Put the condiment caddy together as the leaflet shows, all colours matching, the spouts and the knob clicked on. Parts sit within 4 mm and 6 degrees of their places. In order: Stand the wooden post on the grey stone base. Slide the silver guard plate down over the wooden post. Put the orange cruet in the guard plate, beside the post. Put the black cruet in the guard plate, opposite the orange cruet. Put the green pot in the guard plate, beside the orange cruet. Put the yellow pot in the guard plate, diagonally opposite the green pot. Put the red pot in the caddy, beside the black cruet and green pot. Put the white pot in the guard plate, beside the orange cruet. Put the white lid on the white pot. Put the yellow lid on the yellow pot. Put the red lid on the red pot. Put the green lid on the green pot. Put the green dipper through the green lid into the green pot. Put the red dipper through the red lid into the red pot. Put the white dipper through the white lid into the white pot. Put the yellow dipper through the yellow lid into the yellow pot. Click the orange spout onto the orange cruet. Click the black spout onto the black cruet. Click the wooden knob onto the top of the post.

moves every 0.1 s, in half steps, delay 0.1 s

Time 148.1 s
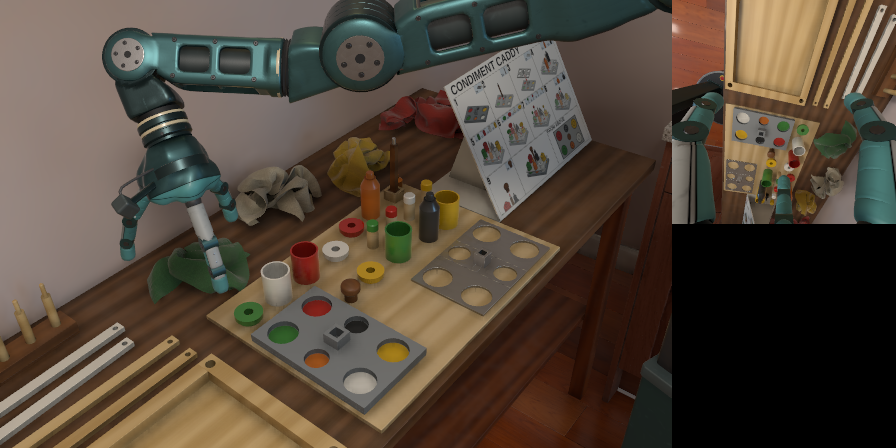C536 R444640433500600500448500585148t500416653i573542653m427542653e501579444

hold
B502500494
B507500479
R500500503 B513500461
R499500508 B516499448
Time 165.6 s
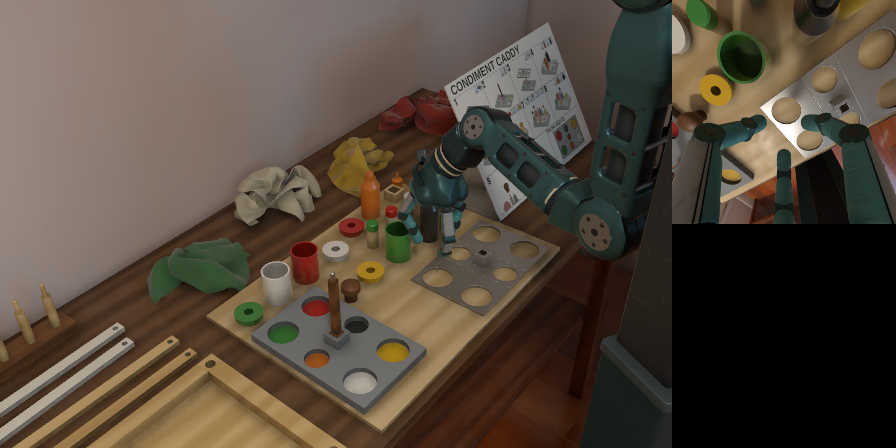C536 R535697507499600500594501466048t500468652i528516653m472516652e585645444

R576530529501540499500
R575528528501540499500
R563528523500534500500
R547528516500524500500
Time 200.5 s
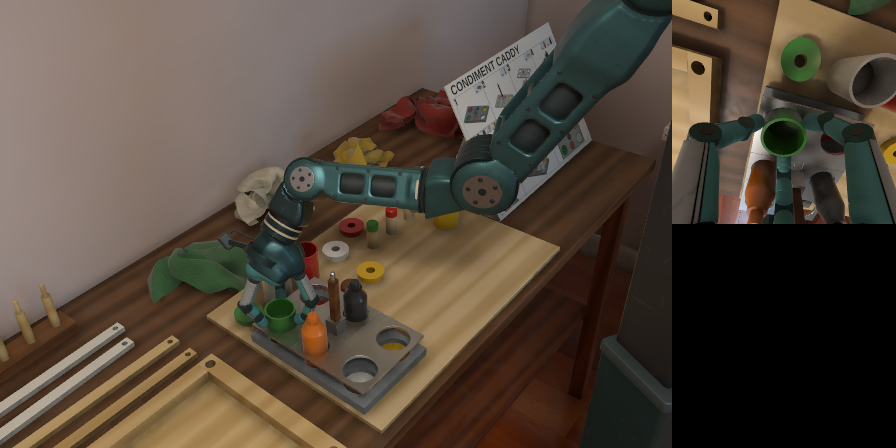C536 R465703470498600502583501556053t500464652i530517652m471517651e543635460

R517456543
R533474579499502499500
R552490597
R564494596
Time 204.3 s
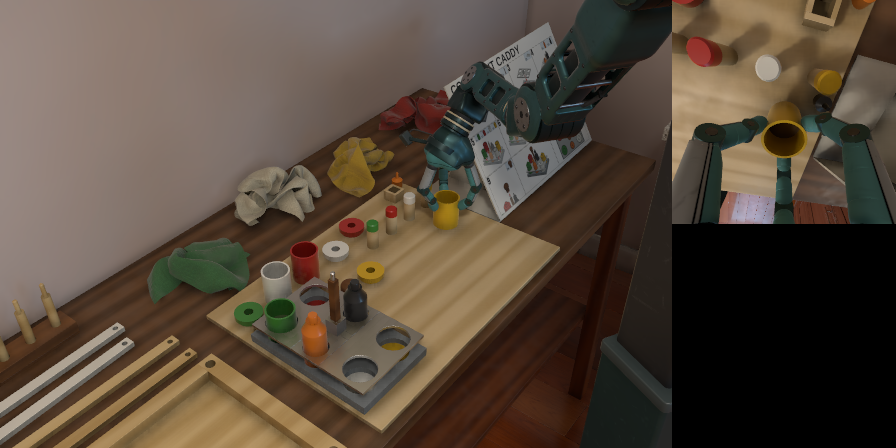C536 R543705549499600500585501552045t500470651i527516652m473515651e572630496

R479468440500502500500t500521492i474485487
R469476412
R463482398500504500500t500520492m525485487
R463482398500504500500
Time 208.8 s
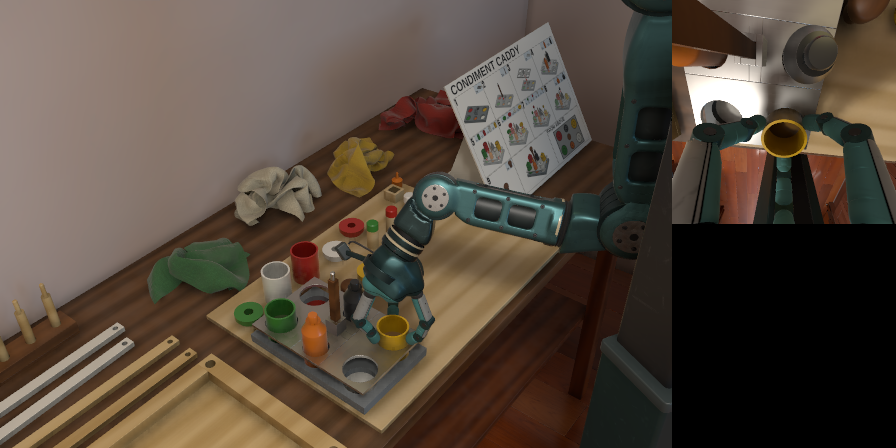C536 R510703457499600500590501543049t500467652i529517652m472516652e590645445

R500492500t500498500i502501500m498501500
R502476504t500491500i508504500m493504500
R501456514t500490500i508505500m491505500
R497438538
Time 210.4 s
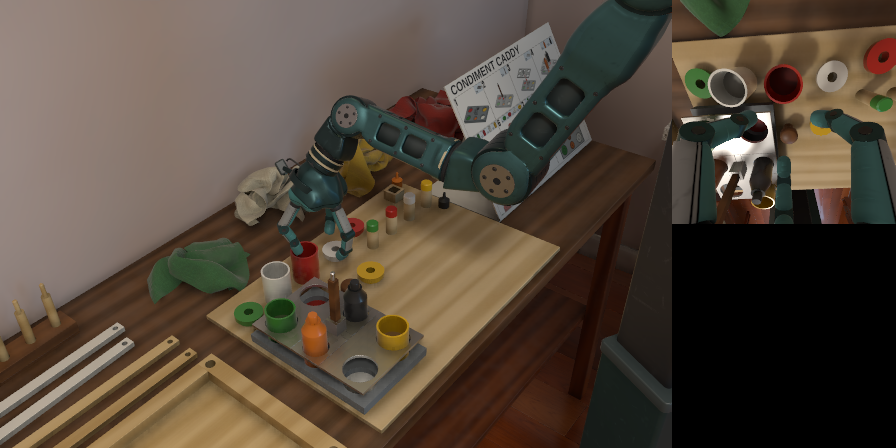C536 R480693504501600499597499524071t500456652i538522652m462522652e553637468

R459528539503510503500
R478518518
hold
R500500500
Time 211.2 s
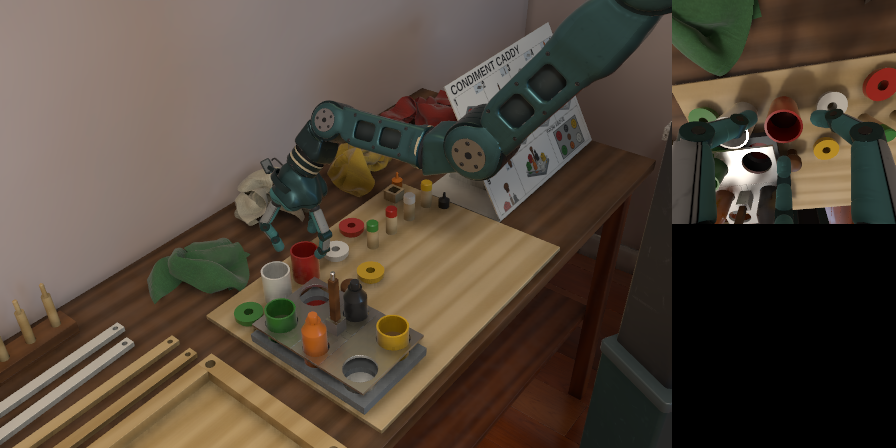C536 R473698511500600501598500518071t500456652i538522652m462522652e544631475

R501538499t500511500i491495500m509495500
R501538499t500511500i490494500m510494500
R501524499t500510500i491495500m509495500
R500510500t500507498i490494497m509495498
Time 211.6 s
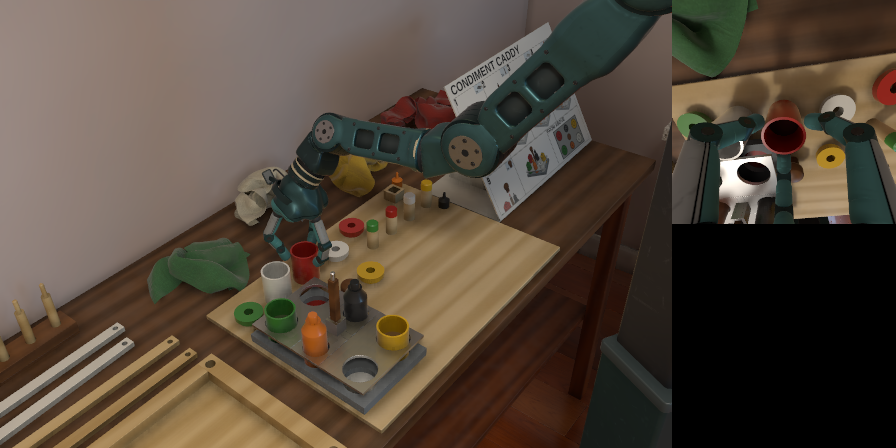C536 R473704511500600501598500518055t500465652i531518652m469518652e543630476

Rt500517494i478487490m521488491
Rt500527487i466480480m532481481
Ri467481481m531482482
Rt500525489i469482483m529483484
R500498500t500524490i470483483m528484485
R501482499500502500500t500523490i470483484m527484485
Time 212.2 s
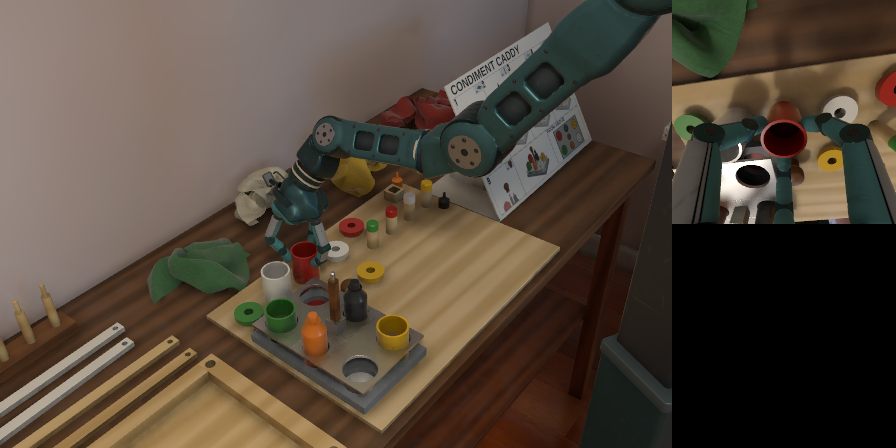C536 R473705511500600501598500518045t500469651i527516651m474515651e542630476

R501460493i471483484
R503438479500506500500m526485486
R508426461500508500500
R513430441500514500500
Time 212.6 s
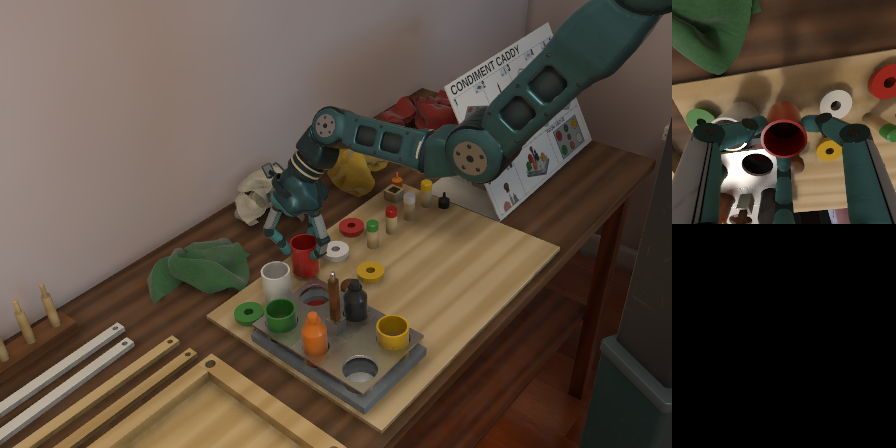C536 R473698509499600501599500516045t500469651i527516651m474515651e545632474

R515448430499516499500
R518482419499520499500
R518512419499520499500
R514530434500516500500
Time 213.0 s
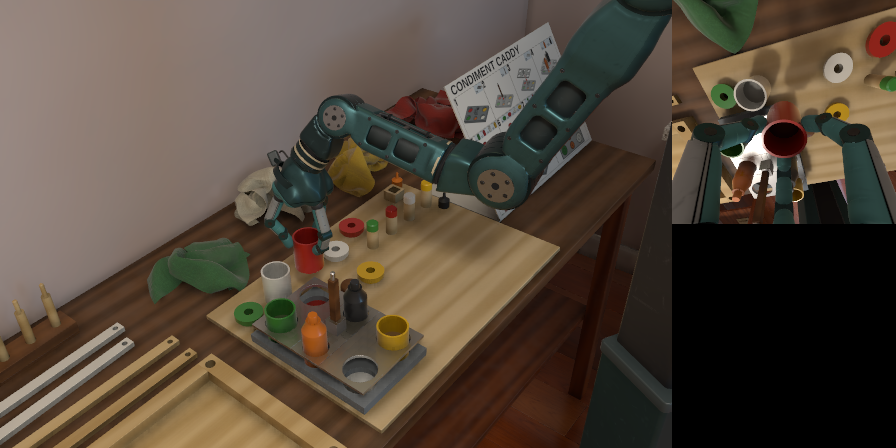C536 R476687495499600501600501505045t500469651i527516651m474515651e552638464

R507530460500510500500
R503520481
hold
hold
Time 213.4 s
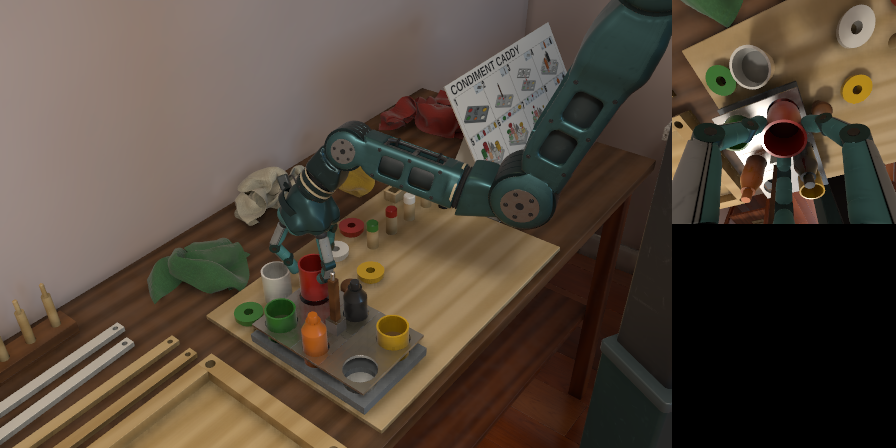C536 R478693485500600500600500497045t500469651i527516651m474515651e557641459

hold
Rt500522491i472483485
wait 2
R500502500501500501500
R499506499504500501500
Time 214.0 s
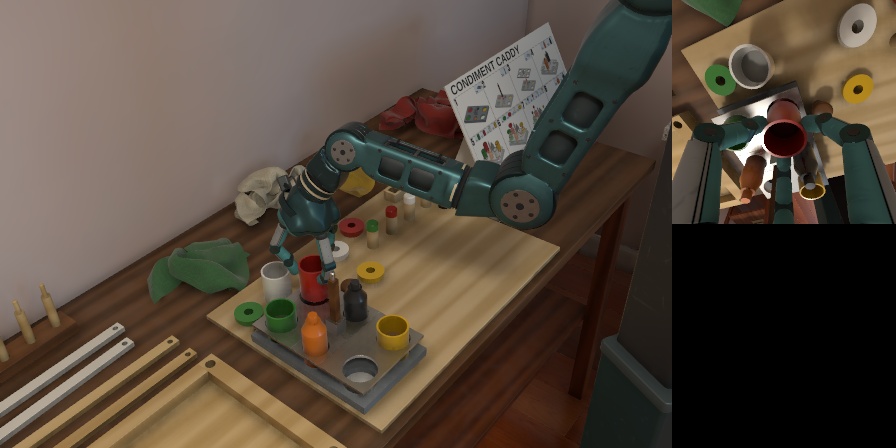C536 R478693485500600500600500497045t500469651i527516651m474515651e557641459

R500512500
R501516499
R501524499
R501530499i472483485
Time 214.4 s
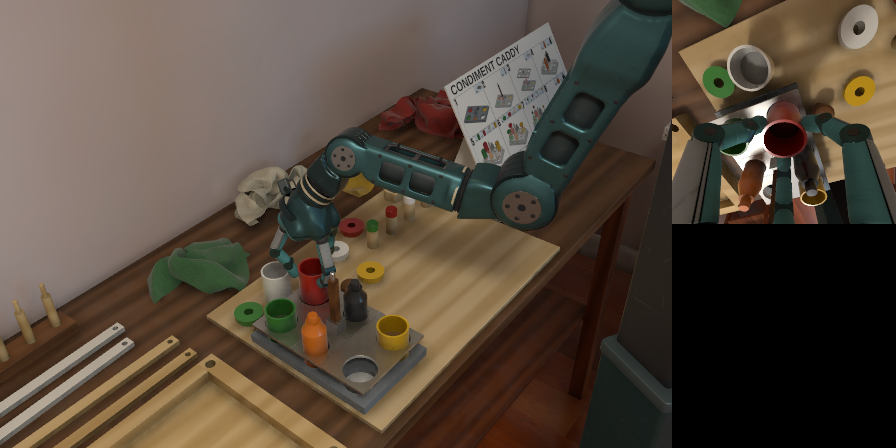C536 R478695485499600502600501497045t500469651i527516651m474515651e557641458

R501530501i472482485
R501526501i472482485
R500520500i472482485
R500516500i472482485
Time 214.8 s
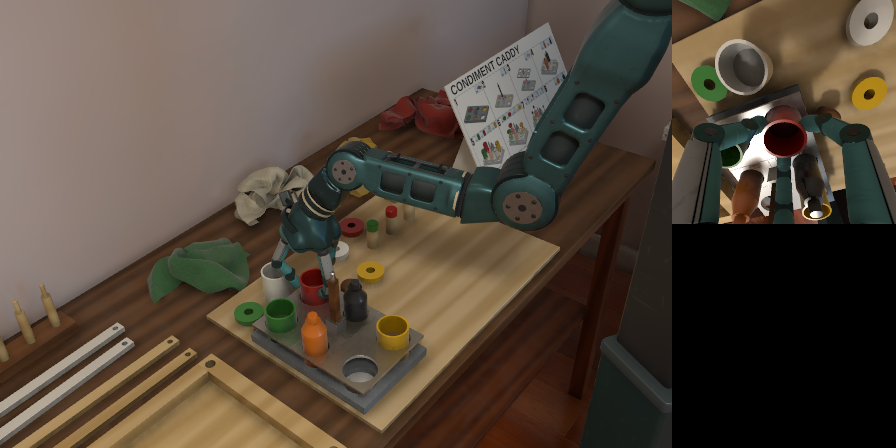C536 R478701485499600502600501497045t500469651i527516651m474515651e557641458

Ri472482485
Ri473482485
Ri472482485
Ri472482485
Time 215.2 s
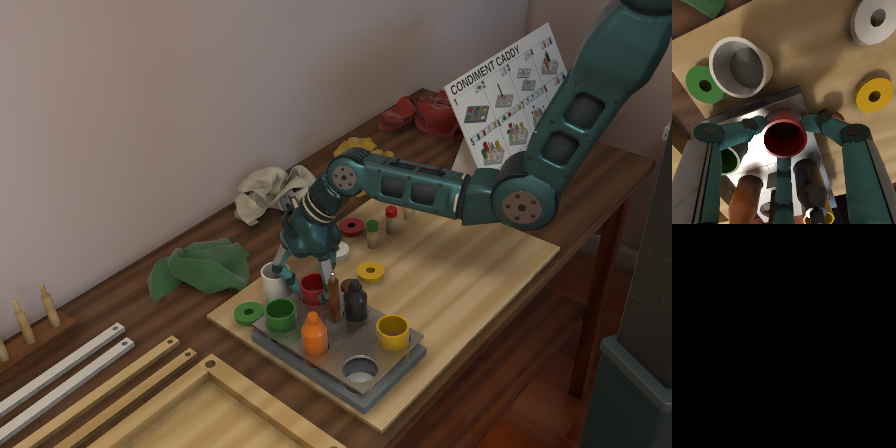C536 R478703485499600502600501497045t500469651i527516651m474515651e557641458

Ri472482485
Ri472482485
Ri472482485
Ri472482485
R500502500t500517494i479486490m520488491
Rt500506498i492495497m507496497
R500500500t500499500i501500500m499500500
R500498500t500499500
R500498500t500499500i501501500m499501500
R500498500t500498500i501501500m498501500
R500492500t500494500i505503500m494503500
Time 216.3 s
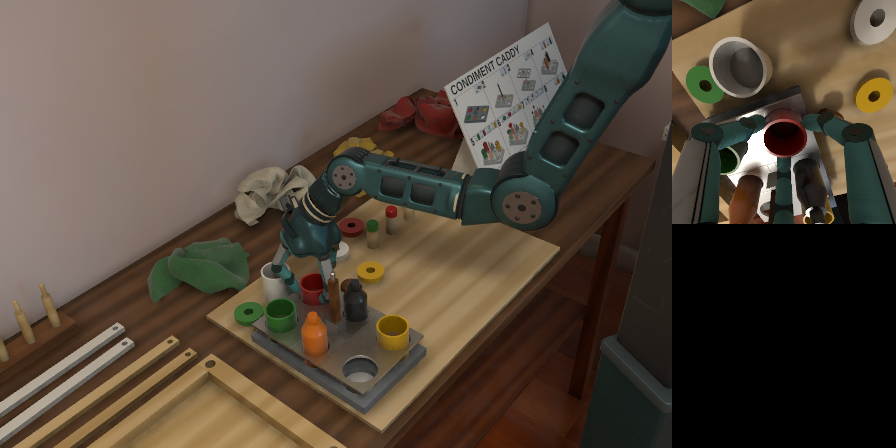C536 R478703485499600502600501497050t500466652i529517652m472516651e557641458

R500474500t500489500i509505500m490506501
R497458503499500499500t500492500
R481454512497506500500
R457460526497510500500t500499501
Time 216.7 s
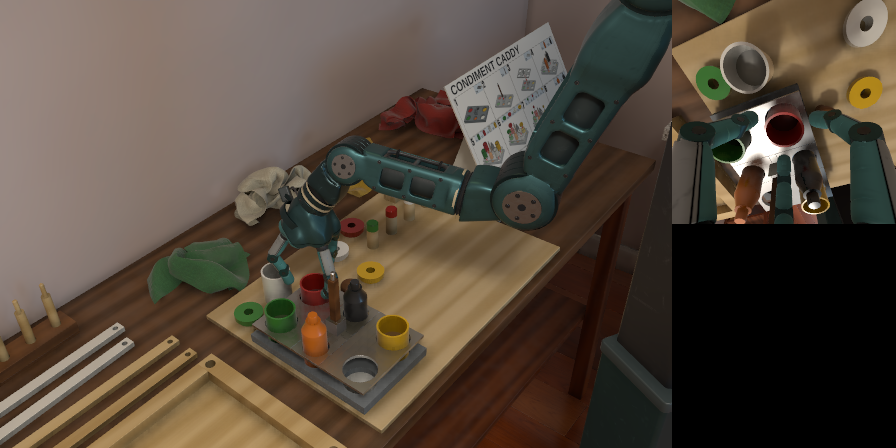C536 R478697486500600502600501497069t500457652i537521652m463521652e557641458

R434484540499516499500t500499501i501500501
R424508547499518499500
R434522543500516500500
R453524530501512501500
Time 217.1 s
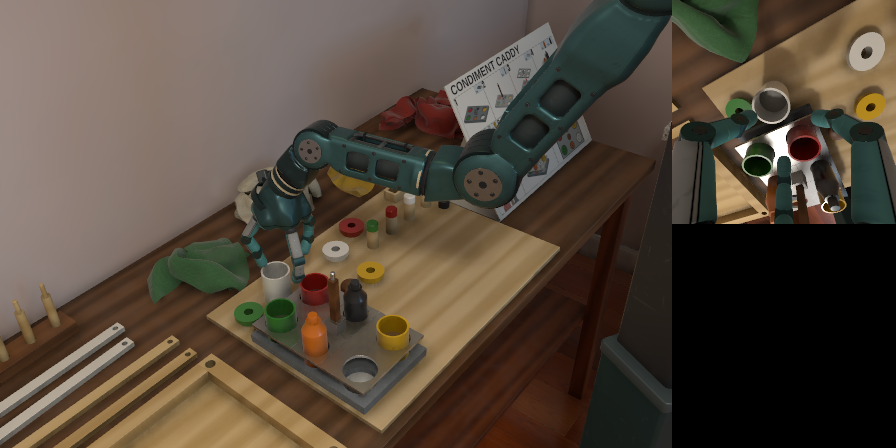C536 R465695494500600500599500486072t500456653i539522653m462522652e545635464

R477516514
hold
R501500499
hold
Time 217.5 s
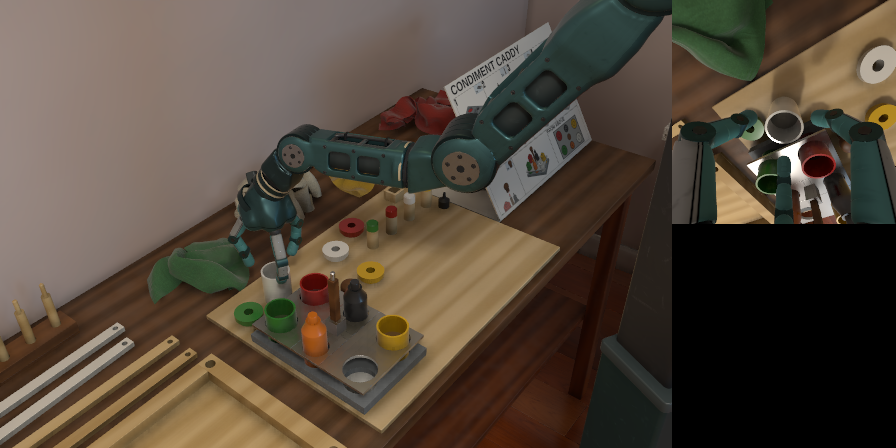C536 R460698497500600501598500482072t500456653i538522653m462522652e538630467

hold
hold
R500520500t500506500i495497500m505497501
R501536499t500512500i490494500m509495501
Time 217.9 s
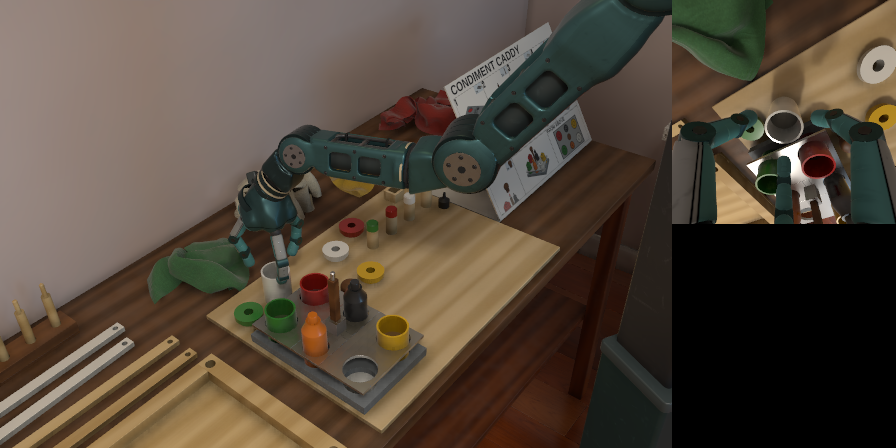C536 R460698497500600501598501482072t500456653i538522653m462522652e538630467

R501536499t500512500i489494500m510494500
R500522500t500504499i495497499m504497499
R499510501t500513496i483490494m517490494
R501504501t500522491i473485487m527485487
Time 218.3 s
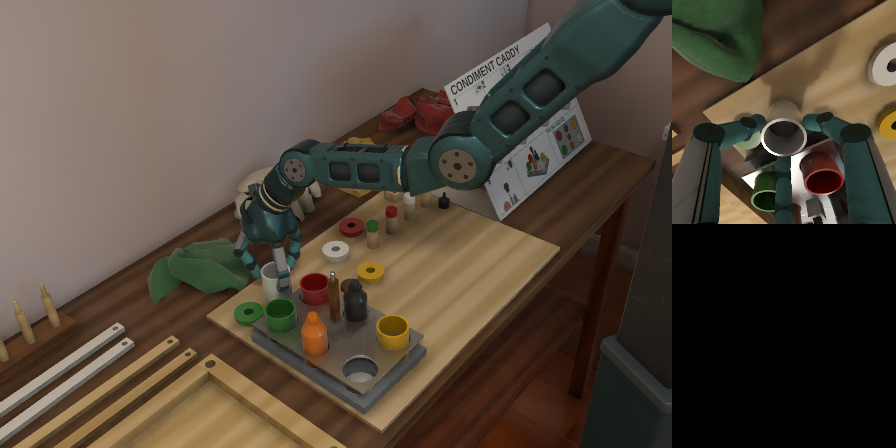C536 R461705496500600501598500482051t500466652i529517653m471517652e537629467

Rt500527488i468482482m531482483
Rt500525489i470482483m529483484
R500500500t500523490i471483484m527484485
R500496500t500522491i472484485m526485486
R500474497i473484486m525485487
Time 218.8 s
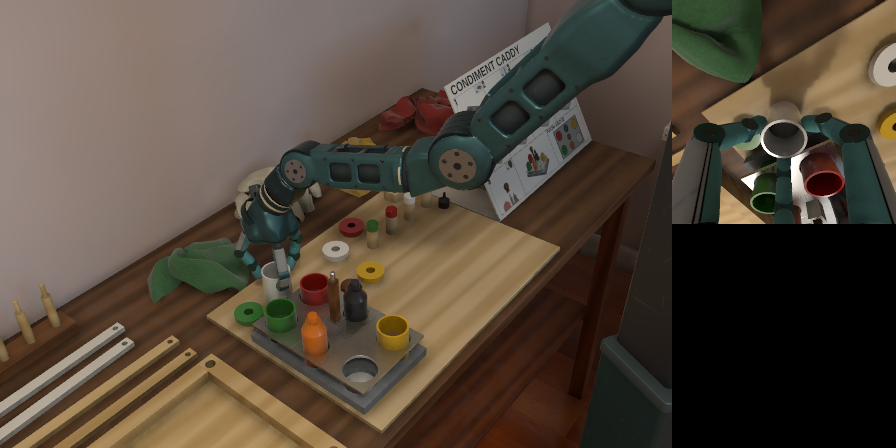C536 R461705496500600501598501482045t500469651i527516652m474515651e537629468

R499446489500498500500
R499422469500492500500i473484486
R500410446499486499500t500521491i474484486m525486487
R504414425499480499500
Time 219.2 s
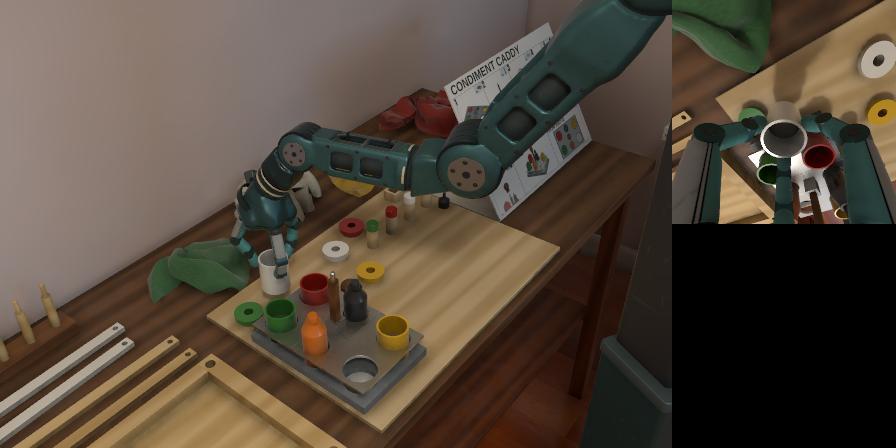C536 R461696494499600501599501484045t500469651i527516652m474515651e539632465

R509426410500476500500
R518442400500472500500
R527452397499470499500
R541458399499470499500
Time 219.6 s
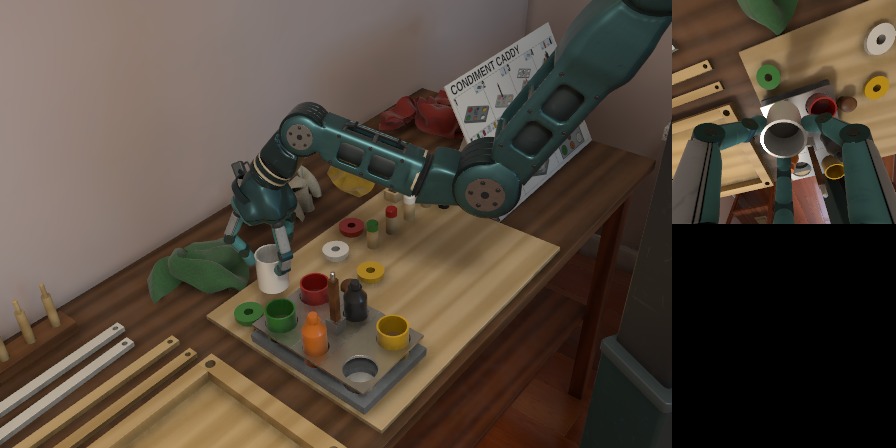C536 R463679474499600501600501503045t500469651i527516652m474515651e543635459

R552460404499470499500
R568470411499472499500
R578486417499476499500
R583514430500484497500
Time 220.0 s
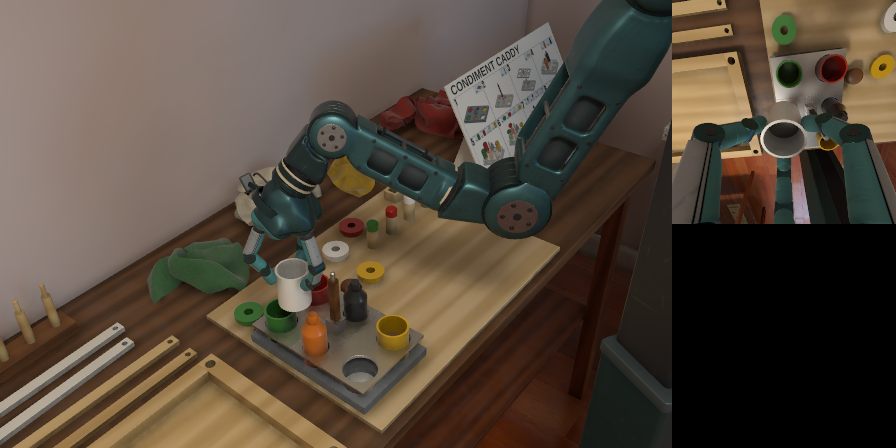C536 R473672457499600501598501521045t500469651i527516652m474515651e551639452

R582542443500492497500
R575570457
R564586469
R546580480i474484487
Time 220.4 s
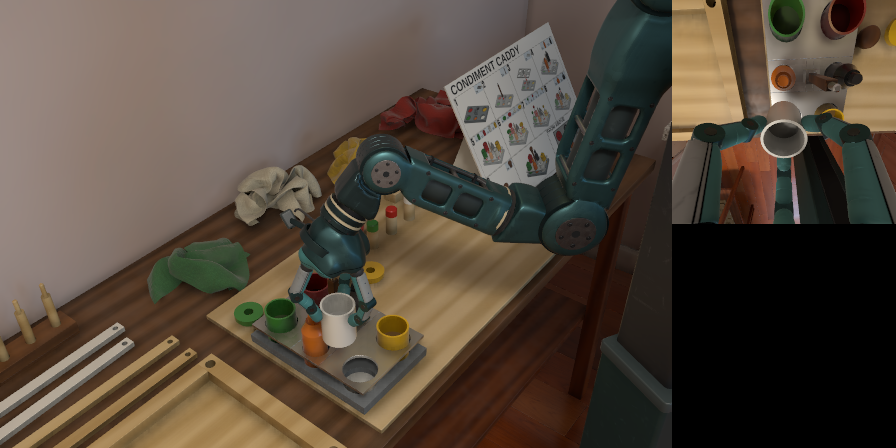C536 R491682444500600501596500528045t500469651i527516652m474515651e568644448

R529564489i474483487
R513536495i474483487
R504514498i474483487
Rt500521492i474483487
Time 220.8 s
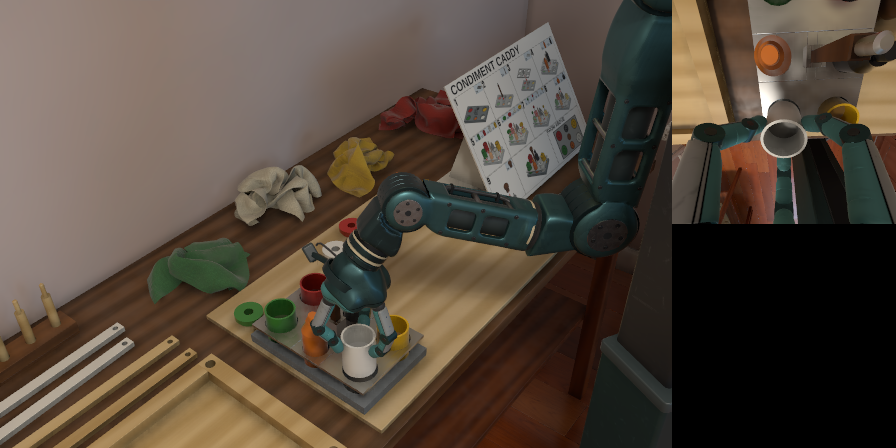C536 R496693441500600501596500528045t500469651i527516652m474515651e578645447

Ri474483487
Ri474483487
Ri475483487
Ri475483487
Ri475483487m524485487
Ri475483487
Ri475483487
Rt500520492i475483487
R501502499501500501500i475483487
R501506499503500503500i475483487
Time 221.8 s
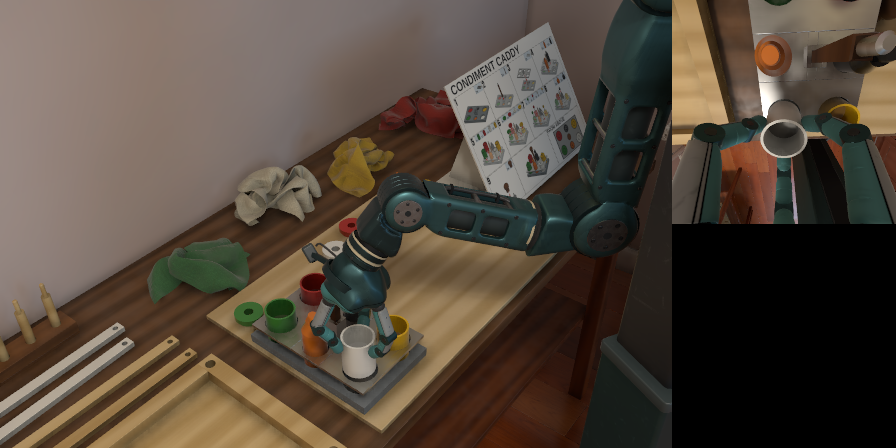C536 R496693441500600501596500528045t500469652i527516652m474515651e578645447

R501512499t500521492i475483487m524485487
R500516500i475483487m524485487
R501524501i475483487m524485487
R500530500i475483487m524485487
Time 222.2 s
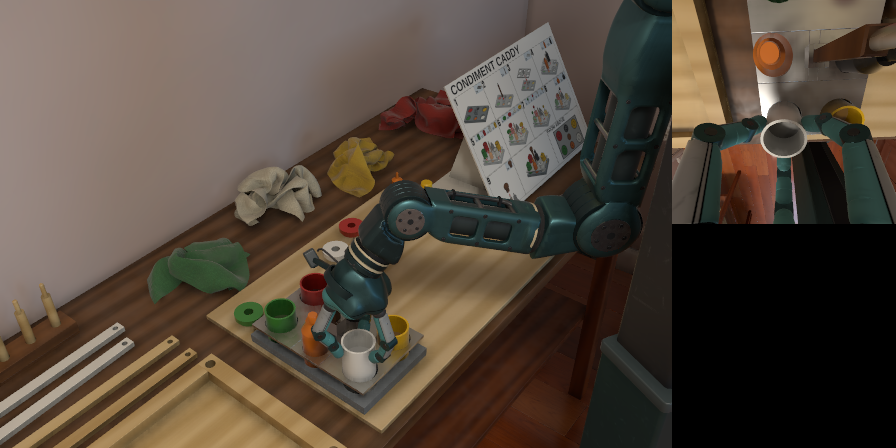C536 R496696441499600502596501528045t500469652i527516652m474515651e579645447

R500530500i475483487m524485487
R500524500i476483487m524485487
R500520500i476483487m524485487
R503518500t500520492i476483487m524485487
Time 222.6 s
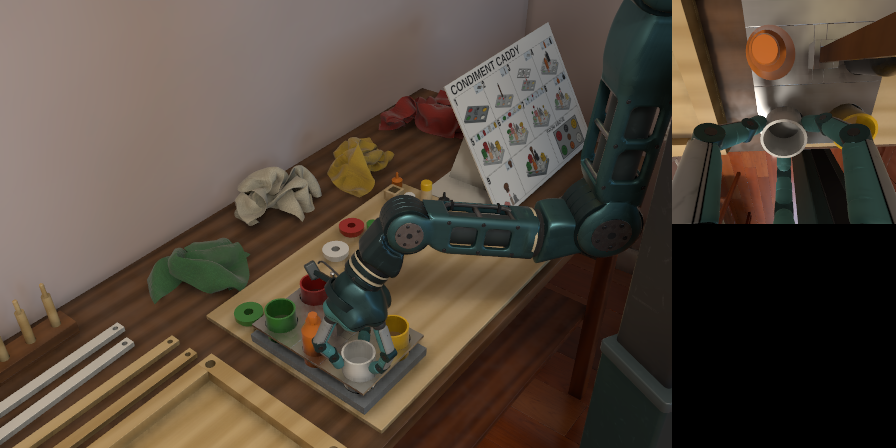C536 R496702441499600502596501528045t500469652i527516652m474515651e580645447

Ri476483487m524485487
R500502500i476483487m524485487
Rt500521492i475482487m524485487
Ri475482487m524485487
Ri475482487m524485487
Ri475482487m524485487
Ri475482487m524485487
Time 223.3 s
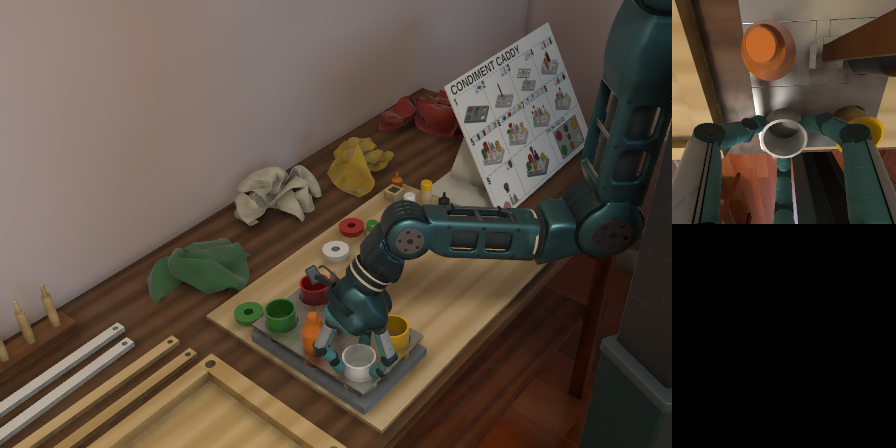C536 R496704441499600502596501528047t500468652i528516652m474515651e580645447

Ri475482487m524485487
Rt500516494i481486491m519488491
Rt500505499i493495498m507496498
R500500500t500499500i501500500m499500500
R500498500t500499500
R500498500t500498500i501501500m499501500
R500498500t500498500i501501500m499501500
R500492500t500495500i505503500m495503500
R499474504t500492500i508505500m491505500
R496452510t500493500i507504500m492505501
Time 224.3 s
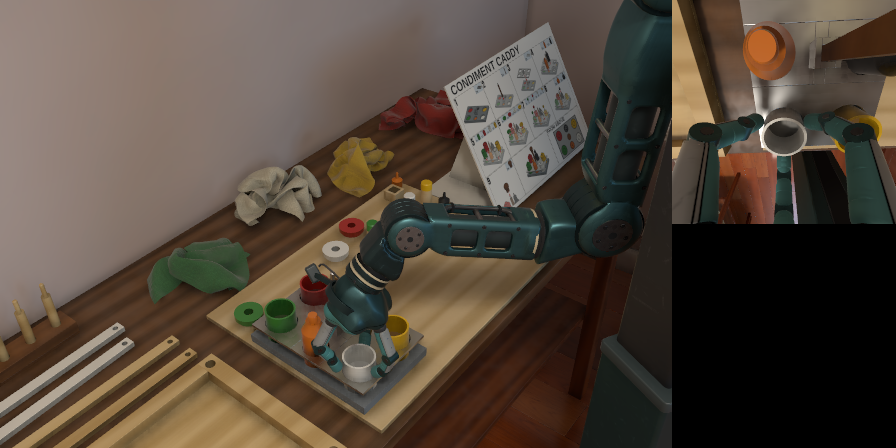C536 R496702441499600502596501528056t500463652i532518652m470517652e580645447

R486432533
R477426558499500499500t500498500
R471432579
R470446592
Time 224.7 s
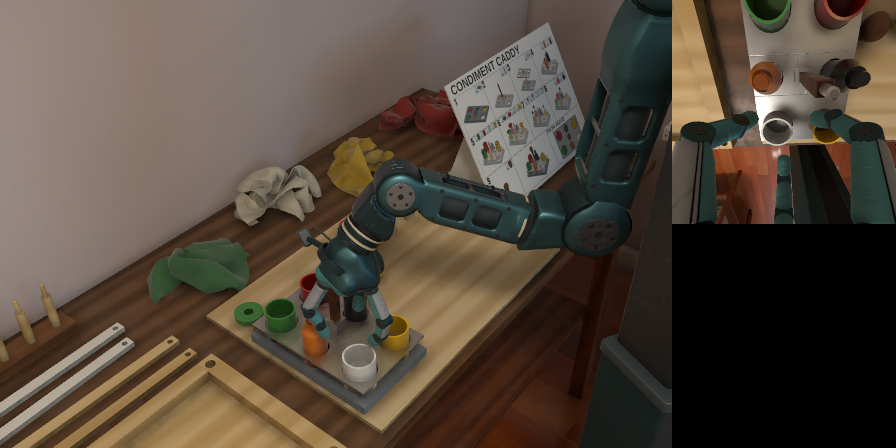C536 R493689450499600501596501528069t500457652i537522652m463521652e576645448

R472470599499504499500
R475494604499510499500
R477504609500520500500
R482506608501526499500
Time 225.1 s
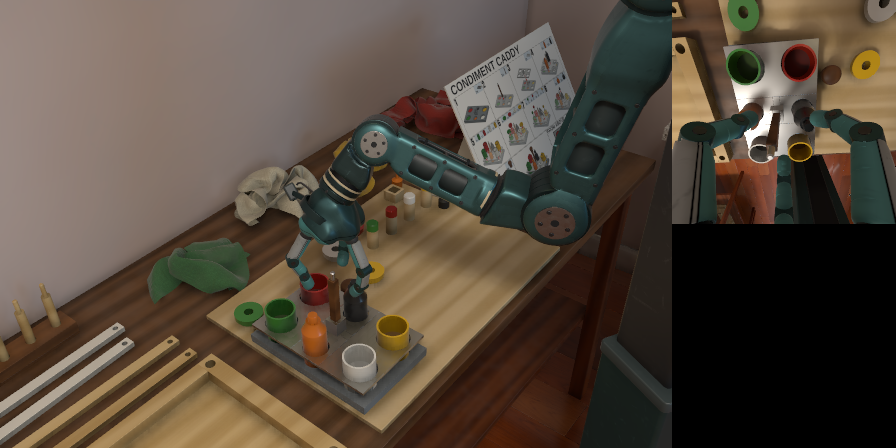C536 R487684470499600500597501523069t500457652i537522652m463521652e566644453

R485520605501528499500
R490538602500528500500
R494550598501528501500
R499554596501528501500
